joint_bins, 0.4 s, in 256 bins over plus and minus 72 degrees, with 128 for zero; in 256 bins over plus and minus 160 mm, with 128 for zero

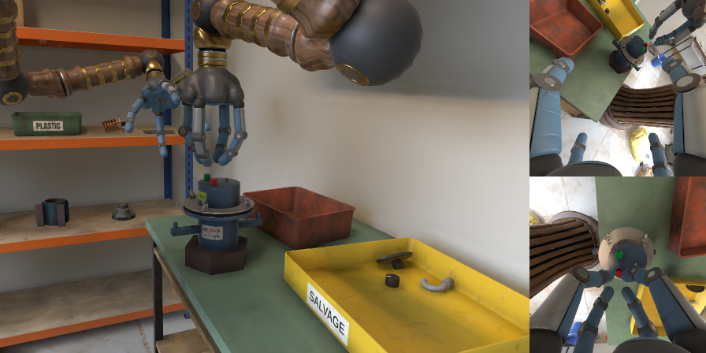R joints 33 59 -99 129 60 -103 149, 426 -3 247, 1 -1 -100, 59 -81 1, 28, tips 0 -23 179, 24 0 179, 0 24 179, -24 0 179. L joints 93 43 -82 103 96 -105 97, 486 366 267, -11 -76 -64, -9 -64 76, 195, tips 0 110 179, 110 0 179, 0 -110 179, -110 0 179. Torso joints 517. Base. Camera 16 -762 401, 57 79 -22, 82 -58 4

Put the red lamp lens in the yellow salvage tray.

130 126 125 125 125 131 125 36 128 128 128 128 128 128 128 128 128 128 128 128 128 128 128 128 128 128 128 255 128 128 128 128 128 128 128 128 128 128 128 128 128 128 128 128
